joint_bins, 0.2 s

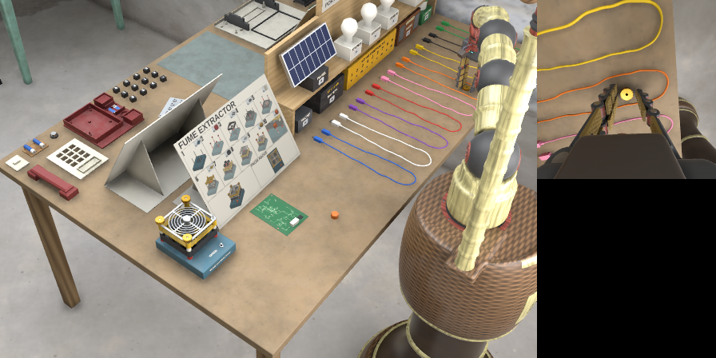R joints 65 71 12 35 0 62 37, 385 -749 828, -1 0 -100, -98 20 1, 38. Torso joints 274. Base. Camera -287 1284 2323, 44 -56 -70, -79 -62 0

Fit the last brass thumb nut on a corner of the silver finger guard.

128 130 128 127 128 128 128 73 128 128 128 128
